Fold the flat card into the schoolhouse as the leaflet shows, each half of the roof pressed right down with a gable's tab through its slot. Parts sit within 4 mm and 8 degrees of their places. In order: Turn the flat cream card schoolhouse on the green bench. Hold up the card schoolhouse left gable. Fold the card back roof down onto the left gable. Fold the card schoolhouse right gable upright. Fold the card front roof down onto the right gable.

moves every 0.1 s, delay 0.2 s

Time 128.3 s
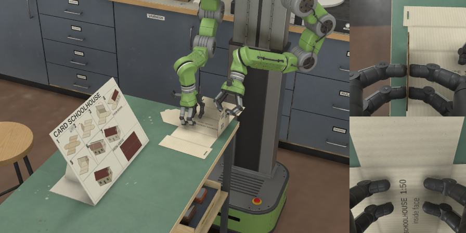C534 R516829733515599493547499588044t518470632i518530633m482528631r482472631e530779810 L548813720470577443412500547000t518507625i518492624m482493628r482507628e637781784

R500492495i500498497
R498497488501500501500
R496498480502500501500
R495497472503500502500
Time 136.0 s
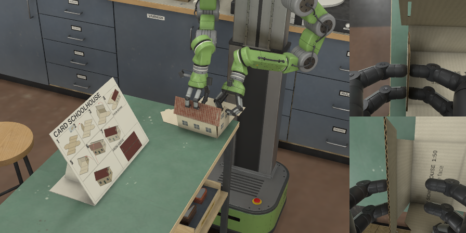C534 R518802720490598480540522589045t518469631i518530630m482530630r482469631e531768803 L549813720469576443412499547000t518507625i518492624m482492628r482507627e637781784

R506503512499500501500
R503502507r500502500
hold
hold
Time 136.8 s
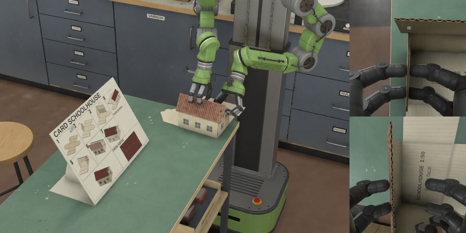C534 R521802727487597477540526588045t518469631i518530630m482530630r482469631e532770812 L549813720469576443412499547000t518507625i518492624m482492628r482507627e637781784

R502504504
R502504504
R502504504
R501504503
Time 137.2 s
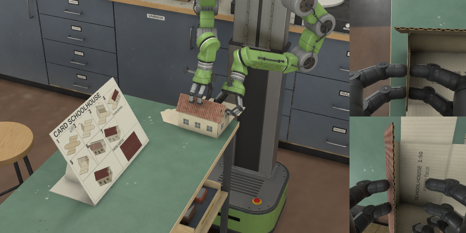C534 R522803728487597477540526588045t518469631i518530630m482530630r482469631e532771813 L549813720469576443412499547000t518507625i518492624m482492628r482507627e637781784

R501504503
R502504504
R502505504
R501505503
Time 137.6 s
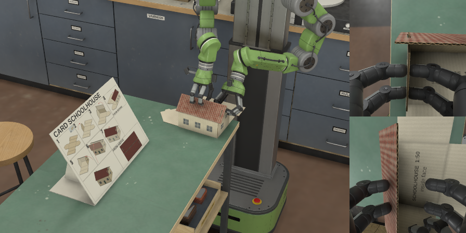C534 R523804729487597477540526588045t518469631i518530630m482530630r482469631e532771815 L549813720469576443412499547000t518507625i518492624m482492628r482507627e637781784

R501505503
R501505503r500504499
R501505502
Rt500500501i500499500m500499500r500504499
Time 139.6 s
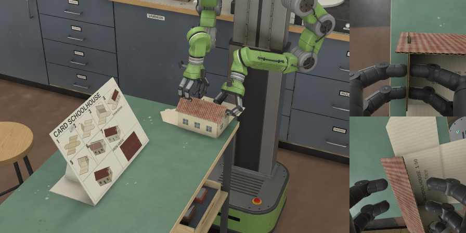C534 R514798732492598482569518570051t518466634i518533634m482533634r482465635e531769811 L548813719469576443412499547000t518507625i518492624m482493628r482507628e637781784

R477495509501518495500i500496497m500496497r500505497 L494504486500499500500
R475498509502519495500t500500501i500498500m500498500r500503500 L494504485500499500500
R472502509503519495500t500506497i500488495m500487495r500512495 L494504485
R471505509503519495500t500500499i500499500m500499500r500501500 L494504486500499500500
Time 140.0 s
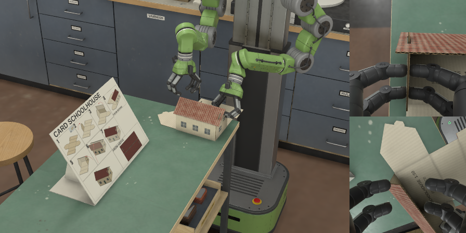C534 R504796735496599485586511549043t518471631i518530631m482530631r482470631e530767810 L546813714469576443411499546000t518507625i518492624m482493628r482507628e633782783

R471508509502519496500t500506497i500491497m500491497r500509497 L495504488
R472511509502519496500t500498501i500505502m500505502r500495502 L497504492
R474514509502519496500e492502495 L499504495
R480517508503519496500e494502498 L500506497
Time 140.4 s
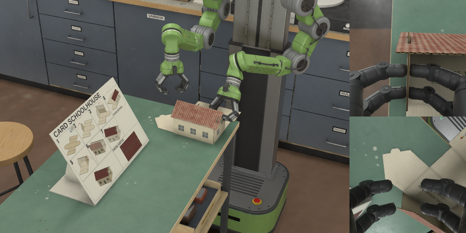C534 R492798739500599489597502524033t518474629i518523629m482523629r482477629e527766808 L543813709470576443411499545000t518507625i518492624m482493628r482507628e628782781

R485520508503519496500e496504500 L500508498
R490523507503519497500e497511500 Le500502500
R494526507503519497500 Lm500524482
R497530506503519497500
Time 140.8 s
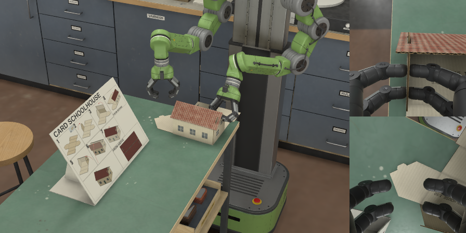C534 R484805743504600492600495496041t518472630i518528630m482528630r482472630e524767807 L543813708469576442411499545000t518507625i518492624m482493628r482507628e627783781

R499530504503518497500
R502529502503516498500
R503527500502514498500
R504525498501511499500
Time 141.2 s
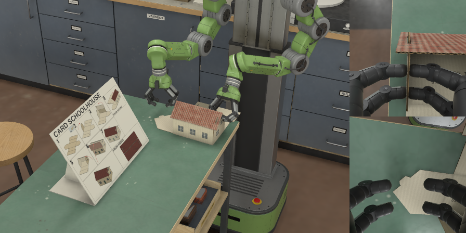C534 R483817745507600495595492470041t518472630i518528630m482528630r482471630e524774807 L543813708469576442411499546000t518507625i518492624m482493628r482507628e627783781

R504521498501508499500
R502512498501505500500
R500504499
hold
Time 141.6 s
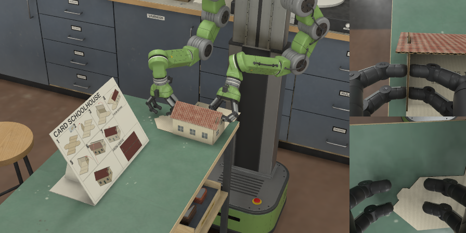C534 R485827745509600497589491456041t518472630i518528630m482528630r482471630e524780807 L543813708469576442411499546000t518507625i518492624m482493628r482507628e627783781

hold
R500505500
R500509500
R501510500
R501508499
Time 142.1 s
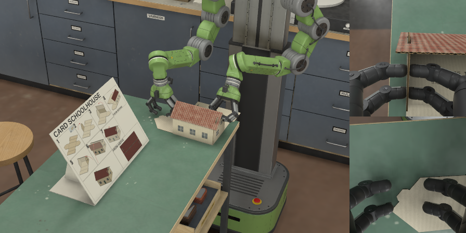C534 R485828745508600497589491455041t518472630i518528630m482528630r482471630e524780808 L543813708469576442411499546000t518507625i518492624m482493628r482507628e627783781

R503505498
R505502497
R507502497
R507502496r500500501
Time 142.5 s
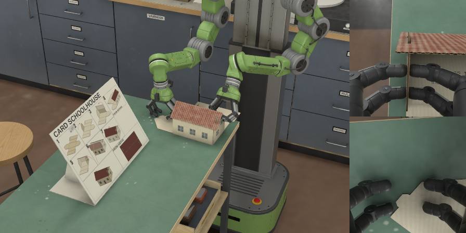C534 R485831745508600497589492455041t518472630i518528630m482528630r482472630e525781808 L543813708469576442411499546000t518507625i518492624m482493628r482507628e627783781

R507502496
R507502497t501500501
R505498498r500503501
R503494499500500499500r500505501
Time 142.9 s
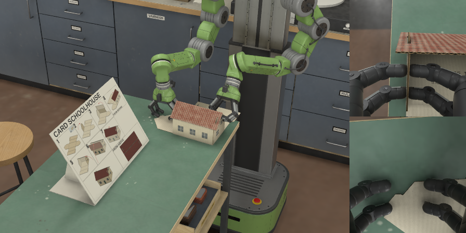C534 R487831743507600496589492455041t518472630i518528630m482528630r482469630e525782808 L543813708469576442411499546000t518507625i518492624m482493628r482507628e627783781

R502490499r500507500
R502486499500500500500t499500500r500508499
R504482498501500501500r500509498
R506479496r500510497
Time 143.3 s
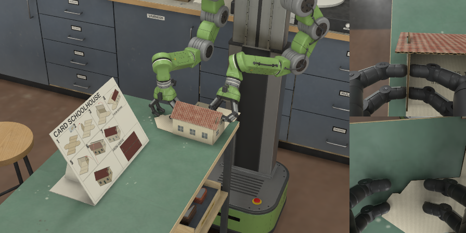C534 R488829743507600496589492455041t519472631i518528630m482528630r482466632e525781808 L543813708470576442411499546000t518507625i518492624m482492628r482507628e627783781

R509478495501500501500 Lr500477483
R511478494501499501500r500510496
R514479493501499502500r500511496
R513483493t500498499i500502500m500503500r500508497e502486498 Le501502501
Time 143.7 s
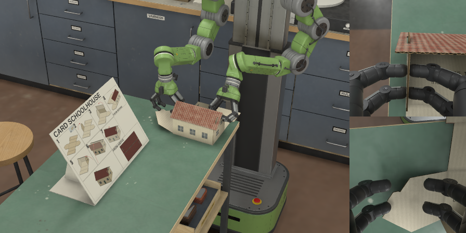C534 R490820742505600497589494454041t518472631i518528630m482528630r482468632e525778807 L543813708470576442411499546000t518507625i518492624m482492628r482507628e627783781

R500495500500500497500
R486508507498500492500t500498500m500502500
R481519510496500491500r500503499 L501508500
R483524508495500491500r500499500 Li500512493
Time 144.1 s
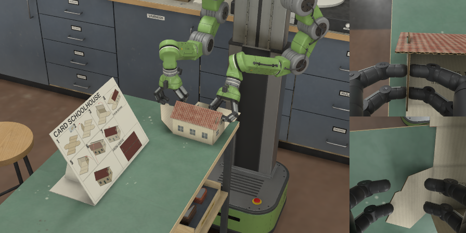C534 R492814741504600497589495455044t518470630i518530630m482530630r482473629e526773807 L543813708469576442411499546000t518507625i518492624m482493628r482507628e627783781

R488524506495500492500r500495501 L501508500500499499500
R492520504496500494500r500494502
R496512502
hold
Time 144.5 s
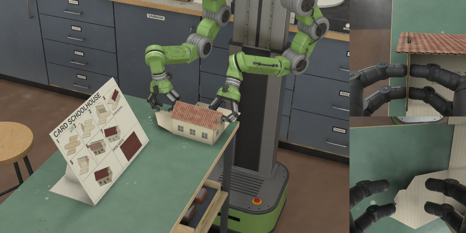C534 R486822744518598491587480456045t518469631i518530630m482531630r482474629e523777807 L543813708470576442411499545000t518507625i518492624m482493628r482507628e627783781

hold
hold
hold
R505502497
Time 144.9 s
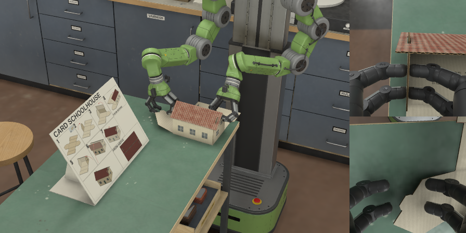C534 R485825745520597490587477456045t518469631i518530630m482531630r482470631e523778807 L543813708470576442411499545000t518507625i518492624m482493628r482507628e627783781

R511504495
R514503493500500499500
R515500492500500498500t500498500i500502501m500502501r500498501
R514492492498500496500t500495506i500508509m500508509r500492509
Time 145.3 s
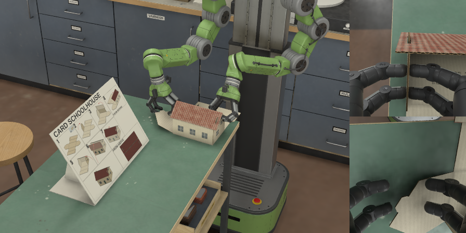C534 R486826744520597490587478456045t518469631i518530630m482531630r482470631e523779808 L543813708470576442411499545000t518507625i518492624m482493628r482507628e627783781

R513484493497500495500t500490513i500513516m500513516r500487516
R511479493496500493500t500485515i500512513m500512513r500488513
R511478494496500492500t500483510i500517508m500517508r500483508
R510478494496500491500t500486503r500487502
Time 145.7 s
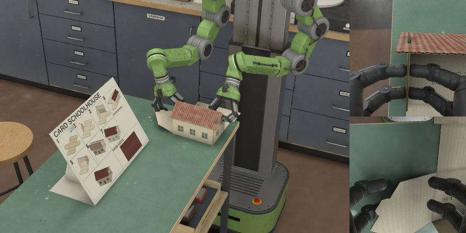C534 R493823741524596488586473456058t518464637i518538639m482539639r482462639e524779808 L543813708470576442411499545000t518507625i518492624m482493628r482507628e627783781

R510479494496500491500i500509501m500509501r500489501
R510480494495500491500r500494500
R510482495495500491500t501498500
R509484495496500491500
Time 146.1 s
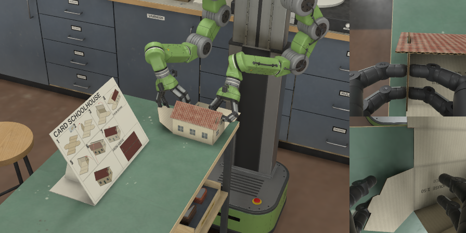C534 R498814738535592482582461458092t518446646i518554647m482554647r482444647e523776807 L543813708470576442411499545000t518507625i518492624m482493628r482507628e627783781

R509485495496500491500r500502500
R509487494496500492500 Lt500492494m500523483
R509488493496500492500r500503500
R508489492497500493500r500504500
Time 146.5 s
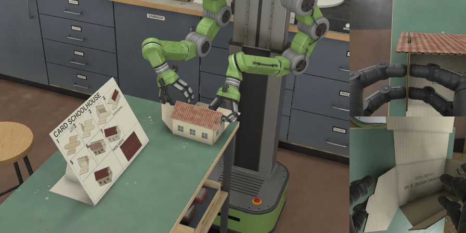C534 R502807736546586477576448461095t519444646i518555647m482555647r482441647e522774806 L543813708470576442411499545000t518507625i518492624m482493628r482507628e627783781

R507490491497500494500
R503492485r500504500
R497495479
R493497475
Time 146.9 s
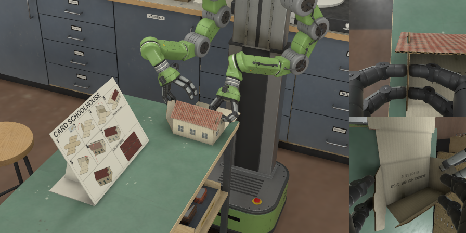C534 R505802733554579473571439463095t519444646i518555647m482555647r482443646e520774805 L543813708470576442411499545000t518507625i518492624m482493628r482507628e627783781

R492499474
R492502476
R492506480500500501500
R494510484
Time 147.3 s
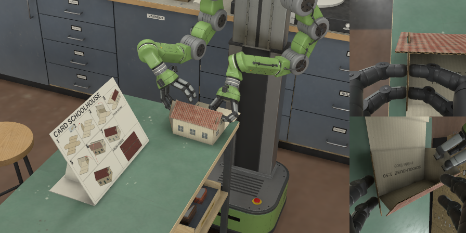C534 R504800724555579472570438464095t519444646i518555647m482555647r482445646e515774798 L543813708470576442411499545000t518507625i518492624m482493628r482507628e627783781

R498512488500501502500
R502513493501501502500r500501501
R505511496501500502500
R506509497
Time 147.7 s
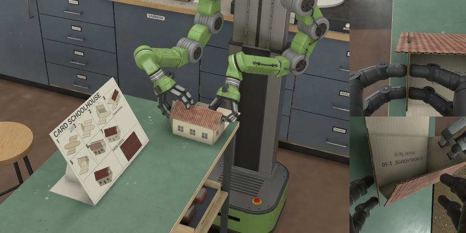C534 R501804717554580473571439464095t519444646i518555647m482555647r482445646e512775792 L543813708470576442411499545000t518507625i518492624m482492628r482507628e627783781

R507507497
R508508497
R507507497500500501500 Li500512492
R506506499i500495501
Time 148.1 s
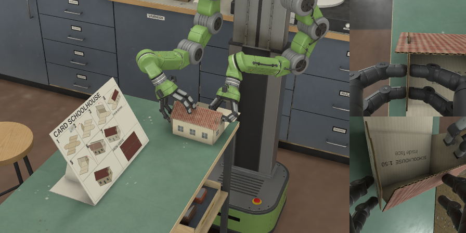C534 R503807715553580473572441463098t519444646i518558646m482555647r482445647e513777792 L543813708470576442411499545000t518507625i518492624m482492628r482507628e627783781

Ri500493501r500501500
Ri500492502
Ri500491502
Ri500490502
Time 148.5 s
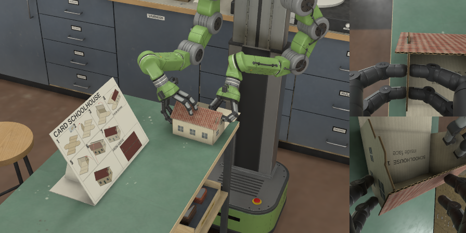C534 R504808714553580473571440463101t519444646i518560645m482555647r482445647e514777792 L543813708470576442411500545000t518507625i518492624m482492628r482507628e627783781

Rt500501500i500491502m500499500r500502500
Rt500506501i500487502m500492501r500508501
Rt500507501m500491501r500509501
Ri500486502m500492500r500509500
Rt500504500i500486502m500495500r500507500
Rt500503500i500485502m500496500
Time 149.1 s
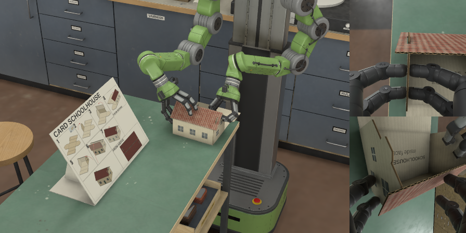C534 R504808714553580473571440463096t519448647i518560646m482550648r482449647e514777792 L543813708470576442411500545000t518507625i518492624m482492628r482507628e627783781

Ri500486502m500498500
Ri500487502m500500499r500502500
Ri500488501r500501499
R502504501t500500499m500502499
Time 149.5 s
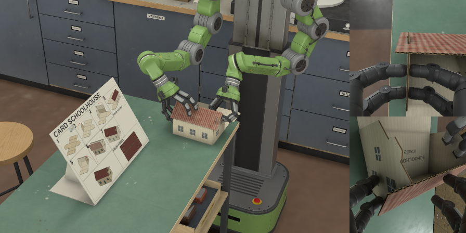C534 R504808714554580473571440463091t519452647i518559646m482545648r482453647e514777792 L543813708470576442411500545000t518507625i518492624m482492628r482507628e627783781

R498501503r500500499
R494496505
R491491506500499501500
R491489506499499500500i500491501
R495492503t500494501i500501501m500507501r500493501
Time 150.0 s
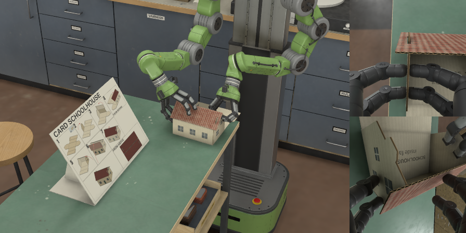C534 R503807715553580473571440463089t519452646i518557646m482546646r482453646e513777792 L543813708470576442411499545000t518507625i518492624m482493628r482507628e627783781

Rt500493500
hold
R500500500
Rm500502499
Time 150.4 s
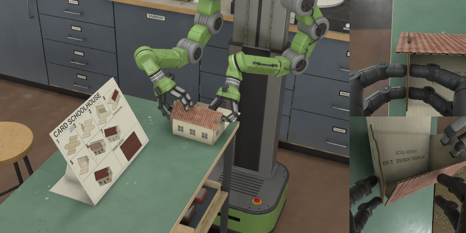C534 R501804716553580473571440464088t519448647i518552647m482551647r482448647e512776792 L543813708470576442411499545000t518507625i518492624m482492628r482507628e627783781

Rt500499500i500502499m500503499r500499499
hold
R501501499
R503504498i500501500
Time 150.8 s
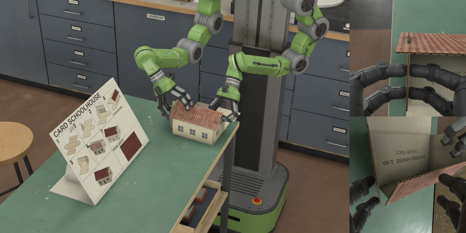C534 R501804716553580473571440464092t519445646i518553647m482554647r482446647e512775792 L543813708470576442411499545000t518507625i518492624m482492628r482507628e627783781

R505507497
R506508497501500501500
R506507497
R506506497
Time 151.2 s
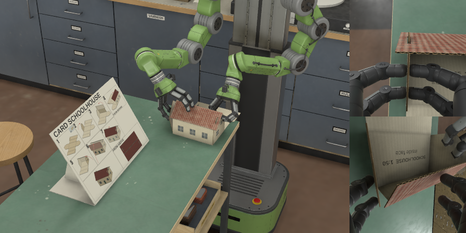C534 R502806716553580473571440464095t519444646i518555646m482556646r482445646e513776792 L543813708470576442411499545000t518507625i518492624m482493628r482507628e627783781

R506506498
R506506498
R506506498i500496501
Ri500495501
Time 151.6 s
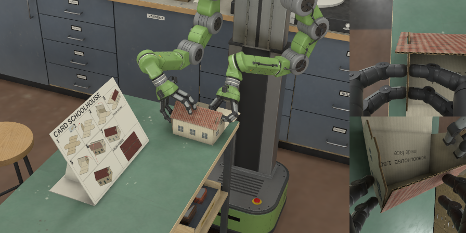C534 R503808715553580473572441463098t519444646i518559646m482556646r482445646e513777792 L543813708470576442411499545000t518507625i518492624m482492628r482507628e627783781

Rt499500500i500493502r500500501
R503504501i500492502
Ri500491502
hold
Ri500490502
